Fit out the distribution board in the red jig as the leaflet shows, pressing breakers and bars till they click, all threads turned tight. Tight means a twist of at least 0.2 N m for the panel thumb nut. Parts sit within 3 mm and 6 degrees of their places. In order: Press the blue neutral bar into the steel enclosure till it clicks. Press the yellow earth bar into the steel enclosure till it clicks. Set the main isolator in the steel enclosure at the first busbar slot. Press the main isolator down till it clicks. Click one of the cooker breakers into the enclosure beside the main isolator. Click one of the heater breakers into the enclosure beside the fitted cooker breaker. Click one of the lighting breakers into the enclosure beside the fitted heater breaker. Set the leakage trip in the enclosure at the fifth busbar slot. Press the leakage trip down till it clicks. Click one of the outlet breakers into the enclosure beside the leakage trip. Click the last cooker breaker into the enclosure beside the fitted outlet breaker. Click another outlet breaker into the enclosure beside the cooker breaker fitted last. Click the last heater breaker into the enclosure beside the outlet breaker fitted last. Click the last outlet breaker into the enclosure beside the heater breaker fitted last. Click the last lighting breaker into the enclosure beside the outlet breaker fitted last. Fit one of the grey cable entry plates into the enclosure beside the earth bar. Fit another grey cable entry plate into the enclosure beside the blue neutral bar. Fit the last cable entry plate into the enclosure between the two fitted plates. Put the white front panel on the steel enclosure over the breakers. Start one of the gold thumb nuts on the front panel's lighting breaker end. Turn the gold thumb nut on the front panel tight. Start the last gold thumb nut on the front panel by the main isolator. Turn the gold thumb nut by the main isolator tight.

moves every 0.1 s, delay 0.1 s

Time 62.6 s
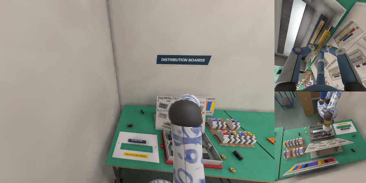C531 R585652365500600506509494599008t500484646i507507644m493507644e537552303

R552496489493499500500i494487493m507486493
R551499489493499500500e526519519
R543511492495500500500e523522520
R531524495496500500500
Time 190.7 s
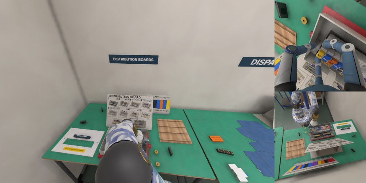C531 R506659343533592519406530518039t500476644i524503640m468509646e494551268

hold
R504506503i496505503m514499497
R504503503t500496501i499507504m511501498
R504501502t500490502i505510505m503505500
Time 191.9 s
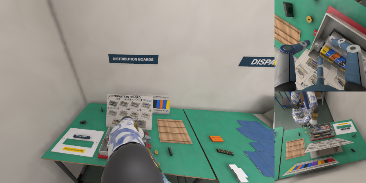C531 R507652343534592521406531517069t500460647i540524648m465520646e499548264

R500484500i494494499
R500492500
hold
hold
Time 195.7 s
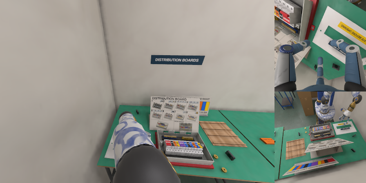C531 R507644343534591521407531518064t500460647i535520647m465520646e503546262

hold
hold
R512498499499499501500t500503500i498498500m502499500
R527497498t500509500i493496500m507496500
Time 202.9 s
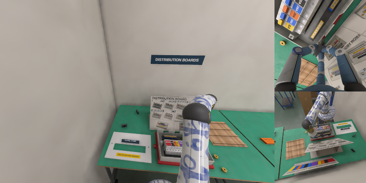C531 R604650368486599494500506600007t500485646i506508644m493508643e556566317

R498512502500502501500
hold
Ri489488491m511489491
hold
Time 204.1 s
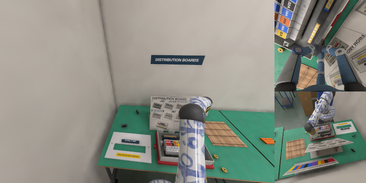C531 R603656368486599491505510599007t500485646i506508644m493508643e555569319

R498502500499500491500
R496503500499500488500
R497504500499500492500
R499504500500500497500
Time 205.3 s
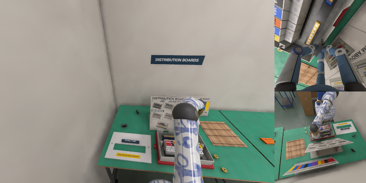C531 R602662368500600490506510599007t500485646i506508644m494508643e548569320

R500505500
R500505500
R500506500
R500505500
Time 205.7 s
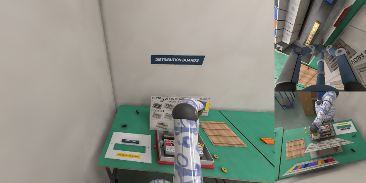C531 R602664368500600490506509599007t500485646i506508644m494508643e549569321

R500500500
hold
hold
hold
hold
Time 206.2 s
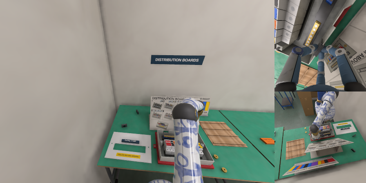C531 R602664368500600490506509599007t500485646i506508644m494508643e549569321

hold
Rt500515493i489490492m510491493
Rt500507497i495495497m505496497
Rt500499500i501500500m499500500
Rt500499500
Rt500498500i501501500m499501500
Rt500498500i502501500m498501500
Rt500497500i504502500m497502500
Rm498501500
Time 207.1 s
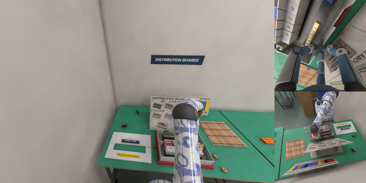C531 R602664368500600490506510599012t500482647i507509644m492509643e549569321

hold
Ri505501502m496500502
R500499500i506500502m494500503
R500490500i506500502m493500503
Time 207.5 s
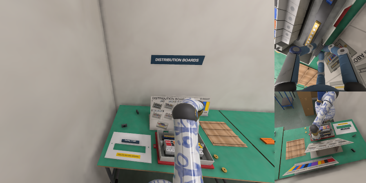C531 R602665368500600490506510599017t500480647i511511644m490510644e549569321

R500477499i504500501
R489471500500503500500t500495500i506502501m493503501
R474472502500508500500
R460483503501513500500
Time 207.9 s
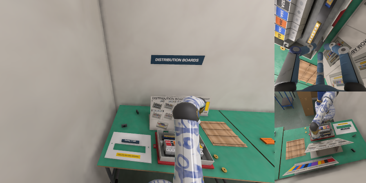C531 R600657368500600491508509599025t500479647i517511646m483510647e547566318

R451495503501516500500i502501500
R447503504501517500500e467493492
R446505504501517500500i501500500
R447505504501517499500
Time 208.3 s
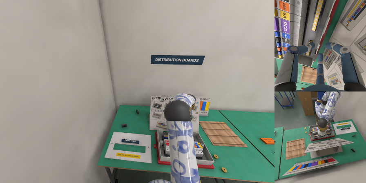C531 R581653369499600493530507595034t500475647i521512647m478513647e535560313

R448504503500517500500
R447504504501517500500
R446504504501517500500e470500490
R446504504501517500500
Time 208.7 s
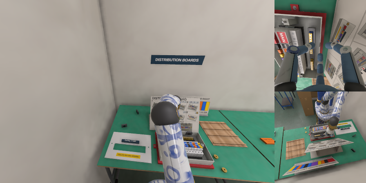C531 R557655371499600495554505584034t500475647i521512647m478513647e522558308

R448505504501517500500
R448505503501517500500
R447504504501517500500
R448504507502517500500e472509493
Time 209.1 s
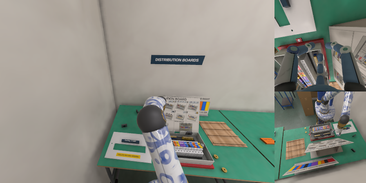C531 R534657372499600497574502568034t500475647i521512647m478513647e510559304

R450505511503516500500e472512495
R456505522505513500500e478515501
R465505534508510501500e485517507
R477505544511506502500e492518513
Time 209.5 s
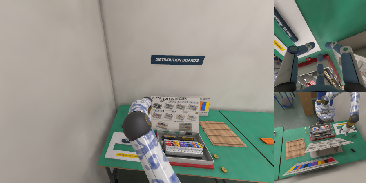C531 R513659378500600502587499549034t500475647i521512647m478513647e498565303

R488504549513503502500e499518517
R494504552514501502500e502519519
R495504552514500501500
R496504553514499501500
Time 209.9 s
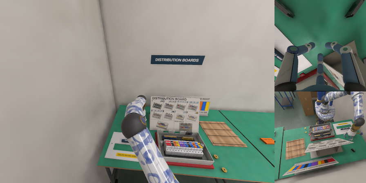C531 R504661399498598519590493542034t500475647i521512647m478513647e496574310

R496504553514499502500
R497504553514500502500
R497503552515500501500
R497504542512500501500
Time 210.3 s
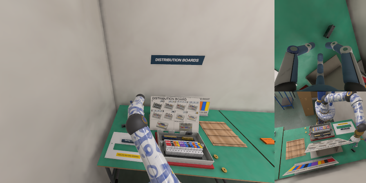C531 R501664422496593537590487541034t500475647i521512647m478513647e499585320

R499506529509500501500
R501505517
hold
hold
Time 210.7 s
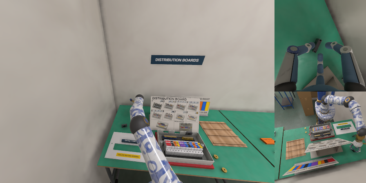C531 R500666435495588548591483539034t500475647i521512647m478513647e502593325

hold
hold
hold
R500508501501499500500
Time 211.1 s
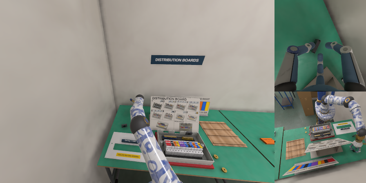C531 R500666436495587549590483539034t500475647i521512647m478513647e502593325

R500517501501498499500
R500519501
R500517500t500504500i498499500m503498500
R500510500t500509500i493496500m508495500
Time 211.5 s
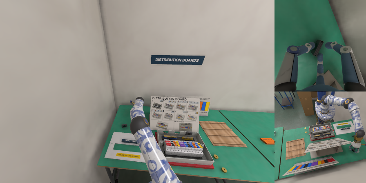C531 R500673436495587549590482540034t500475647i521512647m478513647e502595326

Rt500502499i497499499m503498499
Rt500507497i490494496m510494496
Rt500504500i497498500m503498500
Rt500503501m503498501
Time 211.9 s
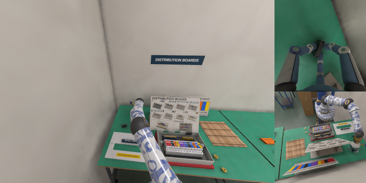C531 R500674436495587549590482540019t500481645i515509645m486508645e502597327

Rt500499500i501500500m499500500
Rt500505496i492494495m508495495
Rt500512493i485490490m515491490
Rt500514493i484490490m516490490
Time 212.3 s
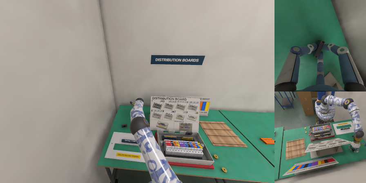C531 R500674436495587549590482541014t500482645i512507644m489507644e502596327

R500498499t500515493i488492493m512491492
R500491494500499500500i493492496m507491495e496491494
R501484485500498501500t500515493e493479488
R502485470499496501500i494491495m507490495
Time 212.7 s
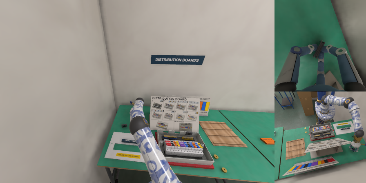C531 R500672434494587549589482541007t500484645i507507643m494507643e501595325

R502489456498494501500
R502492449498492501500t500515492i494490494m506489494
R502492447497492500500
R502492448497493500500i494489494m505488494
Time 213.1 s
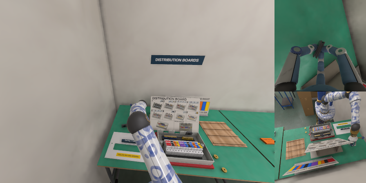C531 R501667415488587547585484550007t500483645i507506643m494506643e501576315

R502492449497493501500
R505492449497491501500i495489495m505488494
R510491450496490500500e520470474
R521490456495487500500e524475480
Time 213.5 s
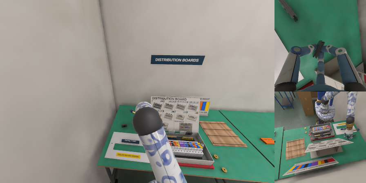C531 R503663393482588543579486560007t500483645i507506643m494506643e508559303

R533490464495483500500i496489495m504487494e529481488
R544491477494480500500
R549491486493479500500
R551491491493479499500t500514493i490493492m511492492
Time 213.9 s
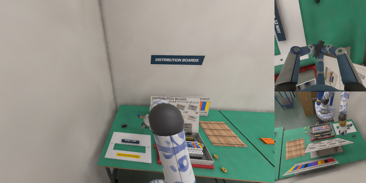C531 R518659380473591531561492579007t500483646i507505643m493505643e519551297

R552491492494480499500
R553491492494479499500
R553492492494479499500
R551492493494480499500
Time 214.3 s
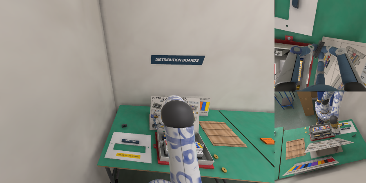C531 R539655375467593513533499594007t500483645i506506642m494506643e530552303

R548493493494481499500
R535499495496486500500e514514517
R521505497498492500500
R509505499499496499500
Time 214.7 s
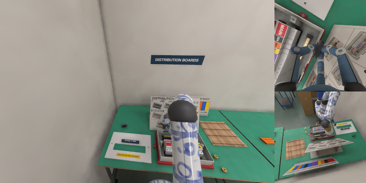C531 R557654372465594498510506599007t500483645i506506642m494506643e539558311

hold
Ri491491493m510491492
hold
hold
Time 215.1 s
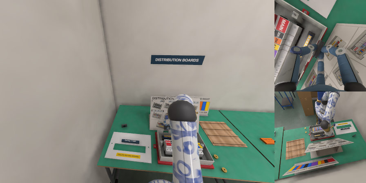C531 R558655372466594497507506600007t500483645i506506642m494506643e540559312

R498501498499500500500
R497502497499499499500
R497503498
R499504499
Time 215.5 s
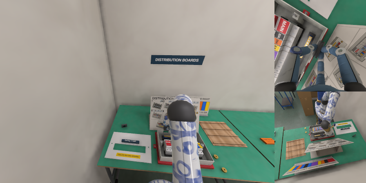C531 R558655372467594496507507600007t500483645i506506642m494506643e539559312

R500505500
R499504500
R498502500500500503500
R501502500501500509500
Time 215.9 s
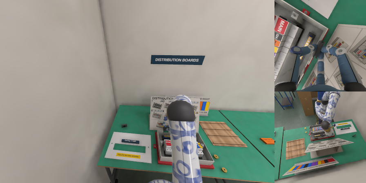C531 R557657371466594495507507600007t500483645i506506642m494506643e539560313

R504504500501500512500
R503505500501500508500t500514493m509490492
R501504500
R501504499500500501500
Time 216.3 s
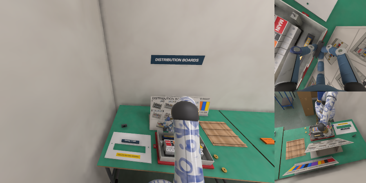C531 R558659371455589497506507600007t500483645i506506642m494506642e544562315

R501505499
R500506500
R500505500
R500505500
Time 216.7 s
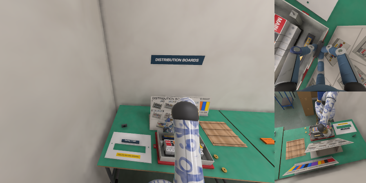C531 R558661371454589496506507600007t500483645i506506642m494506642e545563316

R500505500
R500506500
R500506500
R500505500
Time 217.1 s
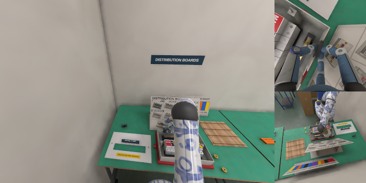C531 R558664371454589496506507600007t500483645i506506642m494506642e545564317

R500505500
R500506500
R500505500
hold
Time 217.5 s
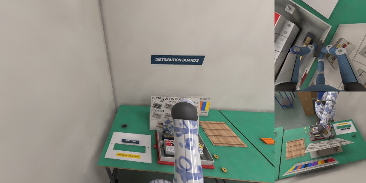C531 R558666371454589496506507600007t500483645i506506642m494506642e546565318

R500503500i492491494m508489493
hold
R500500500
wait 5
Rt500512495i493493495m507492495
Rt500505498i497497498m502497498
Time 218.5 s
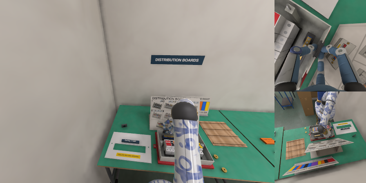C531 R558666371454589496506507600007t500483645i506506642m494506642e546565318

Rt500499500i501500500m499500500
Rt500499500i501501500m499501500
Rt500498500i502501500m498501500
hold
R500498499
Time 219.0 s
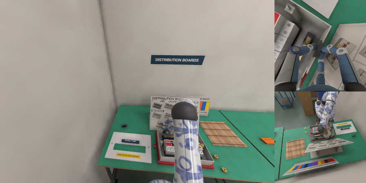C531 R558666371454589496506507600011t500480646i508507642m493507643e546565318

R500487499
R499474500t500499500i501501500m499500500
R491467500500499498500t500496500i508503502m492503502
R480468501501497496500i510504503m490504503
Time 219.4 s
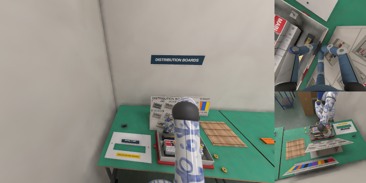C531 R557658371455589497506507600013t500480646i509508642m491508643e545563316

R464481502501496494500t500497501i510504503m490504503
R452498503501495492500t500498501i507503502m493503502
R446507505501494490500m495502501
R445508505501494490500i503501501m497501501e464498493
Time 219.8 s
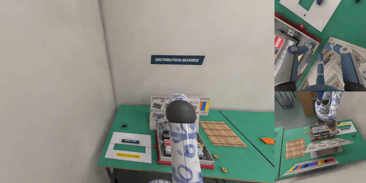C531 R541653372465593496500505600030t500476647i519512646m481512646e536556309

R445508506501494490500
R445508508501495491500
R447508513502496493500
R448508516502496494500
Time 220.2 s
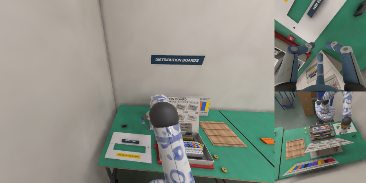C531 R517657376479598495492504600034t500475647i521513646m479513647e521557307

R448508517502496494500
R449508517502496494500
R450507517503496494500e469524507
R449507518503496494500
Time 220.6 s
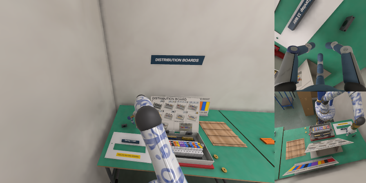C531 R495660383489599496486502599034t500475647i521513646m479513647e509564309

R449508517502496494500
R452508516502497494500
R462509513502498496500
R475509509502498498500
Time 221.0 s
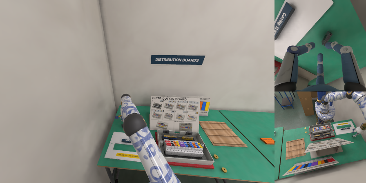C531 R474664390499600499481501598034t500475647i521513646m479513647e497578314

R489505505
R497501501
hold
hold
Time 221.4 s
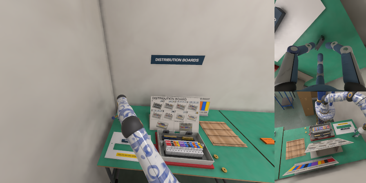C531 R469666392500600500479500598034t500475647i521513646m479513647e494584316

R500508501500499500500
R500516502
R500518502
R500515501
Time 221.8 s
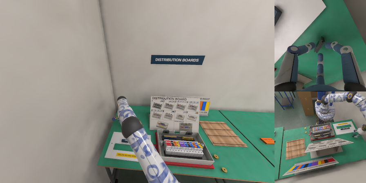C531 R469670392500600500478500598034t500475647i521513646m479513647e494586317

R500509500
R500503500
hold
Rt500503500i498499500m502498500
Rt500509500i493496500m507496500
